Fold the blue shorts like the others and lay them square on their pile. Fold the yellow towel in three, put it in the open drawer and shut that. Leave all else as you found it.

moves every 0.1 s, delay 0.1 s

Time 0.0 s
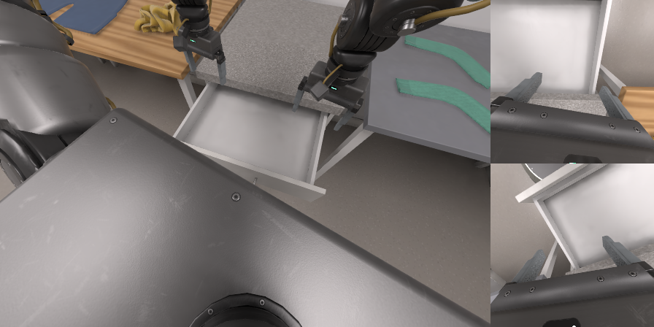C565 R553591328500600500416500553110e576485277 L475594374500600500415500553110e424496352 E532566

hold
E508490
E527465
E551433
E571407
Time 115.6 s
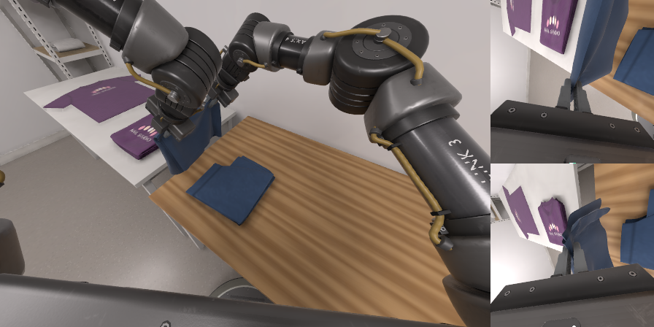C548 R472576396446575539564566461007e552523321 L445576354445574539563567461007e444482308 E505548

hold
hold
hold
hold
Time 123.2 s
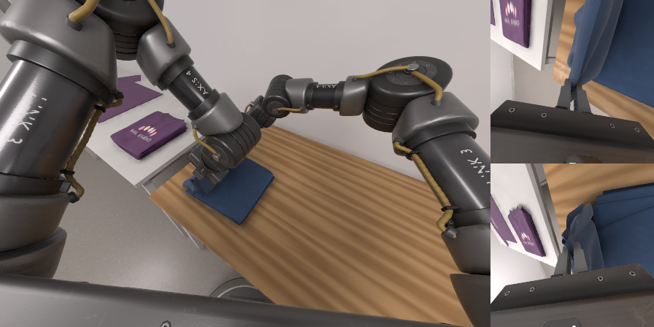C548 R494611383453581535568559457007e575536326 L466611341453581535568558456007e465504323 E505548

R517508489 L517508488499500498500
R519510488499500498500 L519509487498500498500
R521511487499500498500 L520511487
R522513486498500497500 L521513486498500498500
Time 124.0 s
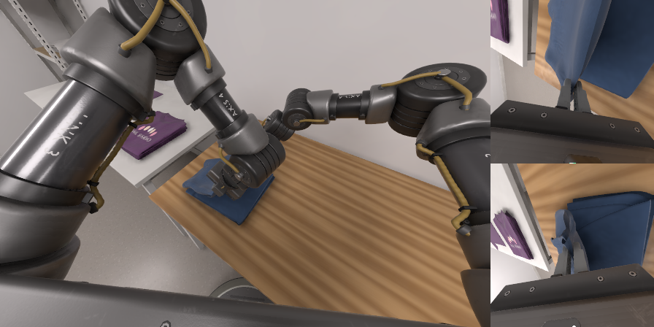C548 R509619373457584532571554454007e589537324 L481620331457585531571553454007e477510322 E505548

R521518486498500497500e514503497 L521518486499500498500
R519518488e514504497 L519518487498500498500
R518518489498500498500 L518519488499500498500e512521503
R516518489 L515518490499500498500e506524507
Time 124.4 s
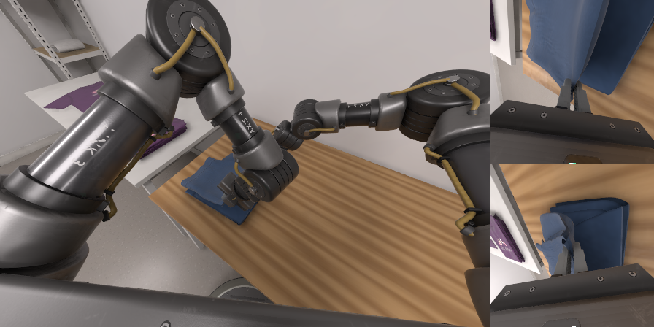C548 R516627368459586530572551453007e595540323 L489627326459586530572551453007e485517321 E505548

R514517491499500498500 L514517491499500498500e506524506
R512516493499500498500 L511516493
R509515493 L510515493499500499500
R508514494499500499500 L507514494499500499500
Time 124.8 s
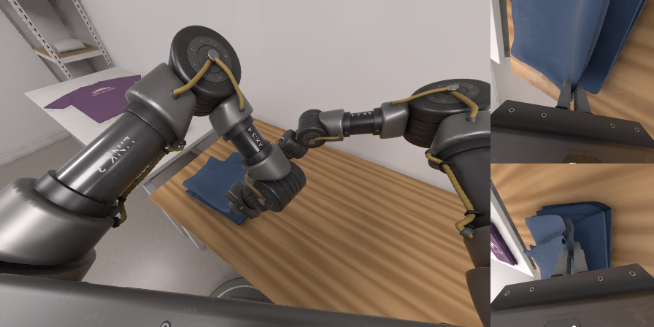C548 R521634365461588529574548453007e599543322 L494634323460587529573549453007e488526323 E505548

R507513495499500499500 L507513495499500498500
R506512497 L505512496
R504511498499500498500 L504511497
R503507498 L503507498
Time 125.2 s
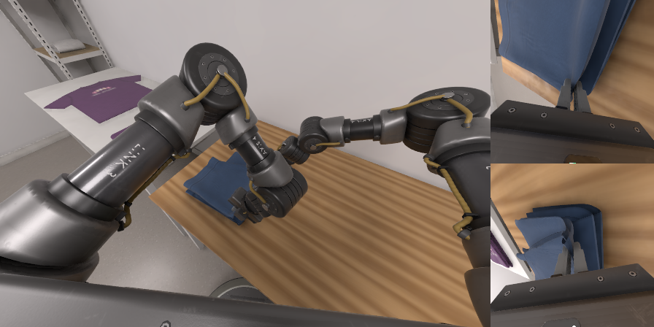C548 R524639363462588528574547452007e600546322 L496639321462588528574547452007e490531323 E505548

hold
hold
R500500500500500500500 L500500499
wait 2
R502502498500500500500 L502501499498500497500
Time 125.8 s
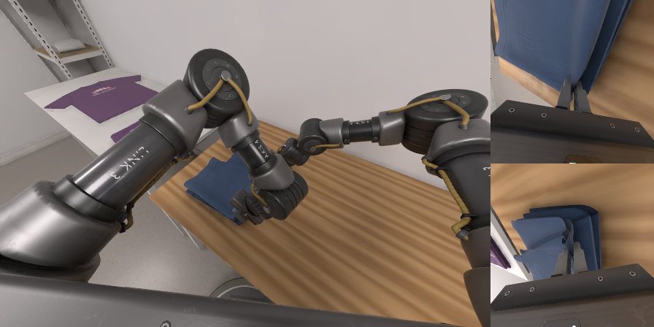C548 R524640363462588528574547452007e600547322 L497640321462588528574547452007e491532323 E505548

R504504497501500501500 L504503498496500495500
R506505496501500502500 L504504497495500493500
R506504497501500502500 L504504497495500494500e482505511
R505503497 L503503498497500495500e487505508
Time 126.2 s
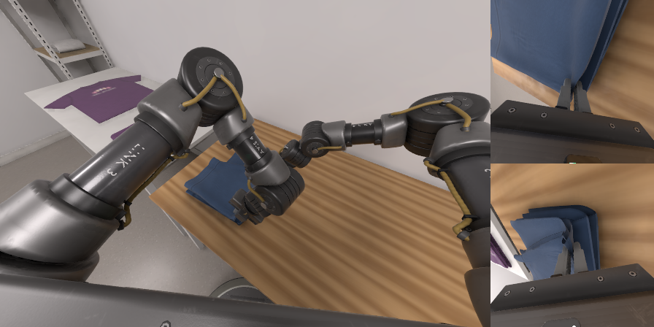C548 R525641362461587529574549453007e603549322 L498641320466591524576541451008e488532325 E505548

L502502499
hold
hold
hold
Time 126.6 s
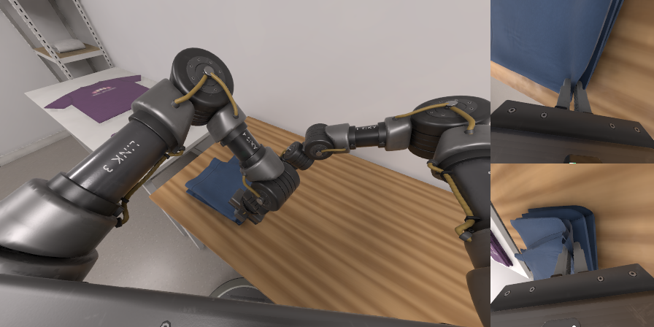C548 R526641362459586529573550453007e605550321 L499641320470593522578537450008e484533327 E505548

R503501499500500500510 L502500499499500499506
R504500499500500499523 L503499498498500499521
R505499498 L503499498498500498500
R503497499 L502498499498500498500
R502498499 L500498499
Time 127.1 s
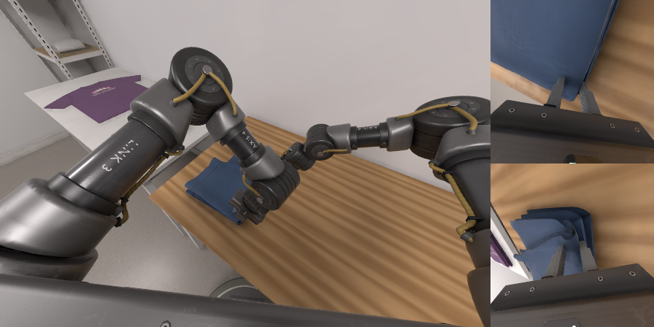C548 R527641361460587530573550453030e605550321 L499641319471594521578535449029e483533327 E505548

hold
hold
hold
hold
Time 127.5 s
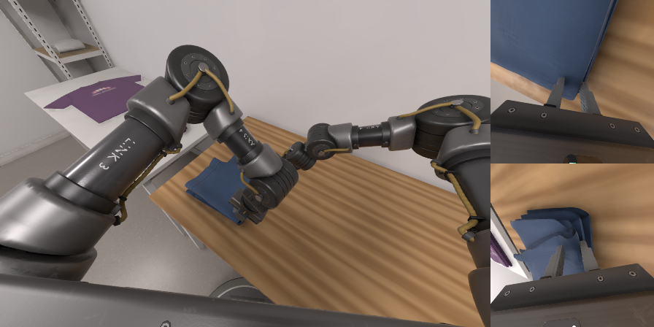C548 R528641361460587529573550453030e606549320 L500641319472594520579534449029e482532328 E505548

R501493498 L502494499499500498500
R504486495500500500503 L504487497498500497503
R507479494499501499500 L505481497497500496500
R509477493499501498504 L505478496497500495505
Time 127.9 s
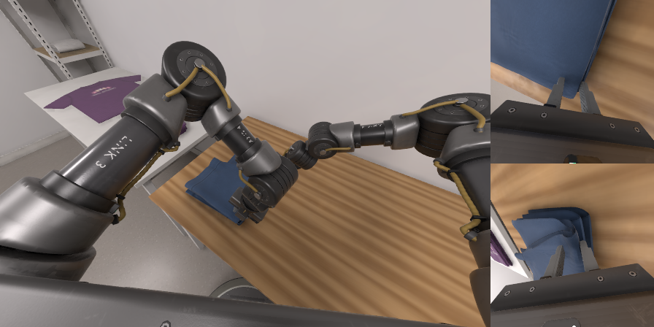C548 R529639360460587529573550453030e607547320 L500639319474595519580532448029e481531328 E505548

R510475493499500498500e507475494 L504475498496500494500
R512476492498500498500 L501473499496500494500
R515473492498500497500 L498471502495500494500
R517472492498501496500 L496469504495500494500
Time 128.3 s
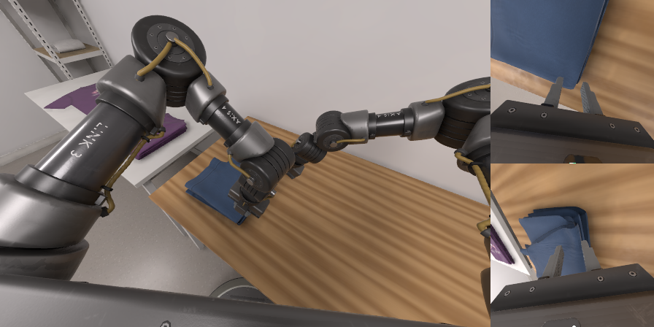C548 R532629358462588528574547452034e610539318 L502629318481597514581523447034e473523329 E505548

R519471493499501494500 L491467509495500493500
R521472494499501493503 L486466513495500493503
R522473496500501492500 L480468517495500494500
R523475497500501491504 L478470520496500494504
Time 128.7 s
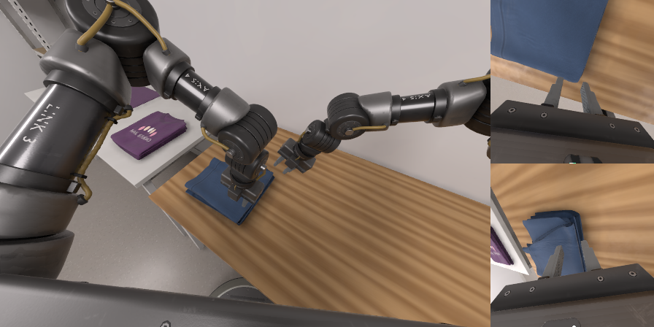C548 R539618355469591527576541450034e612529314 L499617321490599508583513446034e457514331 E505548

R522479498501501491500e498473491 L476473522497500495500
R521483499501501491500 L475476523497500496500
R518487500501501492500 L476481522497500497500
R517489501500501493500 L477484520498500497500
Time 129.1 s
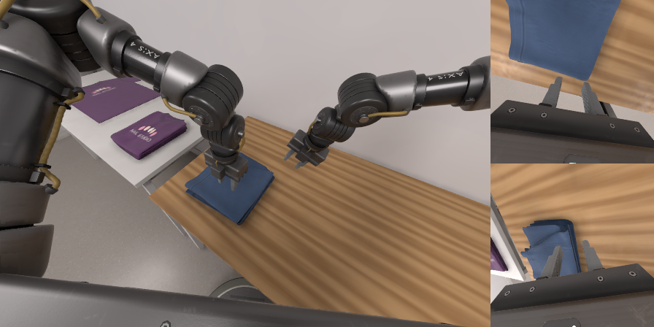C548 R548610354479594529580533450038e613519310 L490606329497600503583504445038e438509330 E505548

R515492501500501494500 L479487518498500498500e473493493
R513493501501501494500 L482489516
R508496500 L489493510499500499500
hold
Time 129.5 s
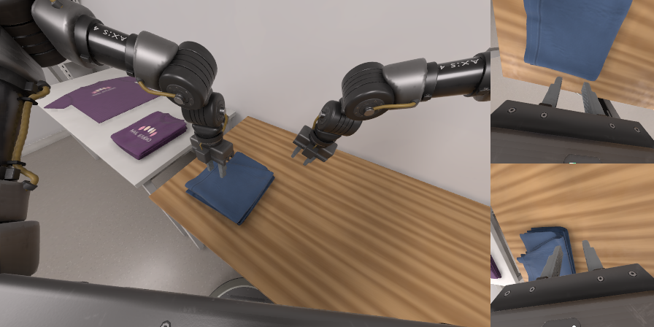C548 R554607354488595529582526449038e612515308 L482601336500600500583500445038e426506327 E505548

hold
hold
hold
hold
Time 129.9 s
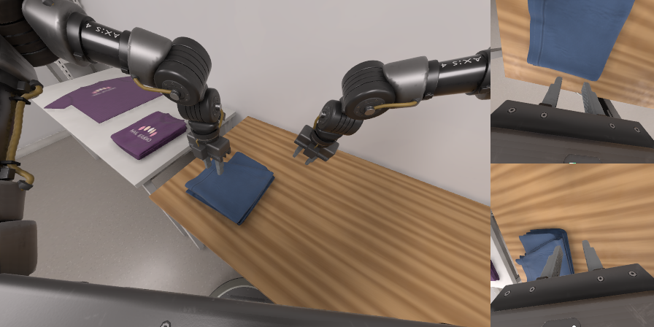C548 R555606354489595530582525449038e612514308 L481600337501600499583499445038e424506327 E505548

B500500499
B500500496
B500500490
B500500484
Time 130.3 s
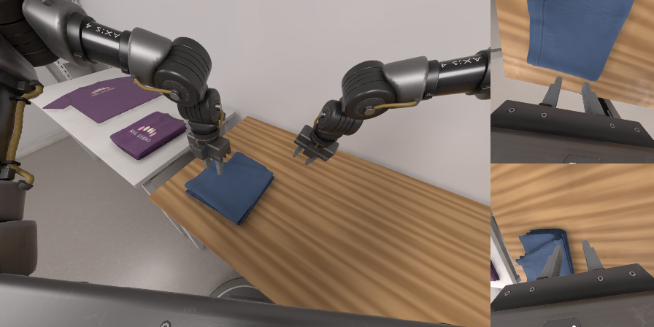C548 R555606354489595530582525449038e612514309 L481600337501600500584499445038e424506327 E505548

B500500479
B500500475
R501499499 B500500470
B500500465
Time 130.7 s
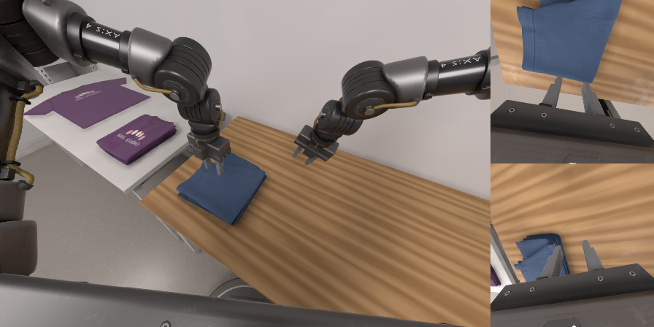C548 R555606354489595530582525449038e611514310 L481600337500600500584499445038e423506326 E505548

B500500460
R501500500 L501499500 B500500455
B500500450
B500500447
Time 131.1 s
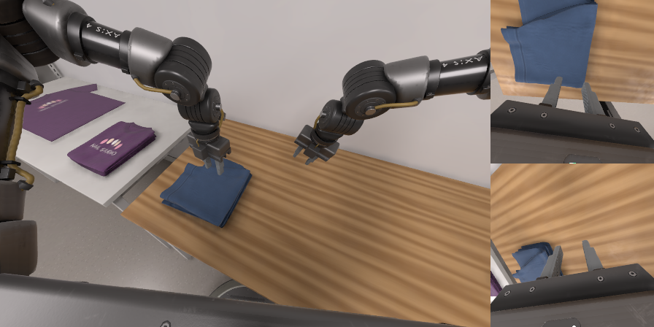C548 R555606354489595530582525449038e611514310 L481600337501600500584499445038e423506325 E505548

L501500500 B500500443
B500500439
R501500499 B499500434
B499500432
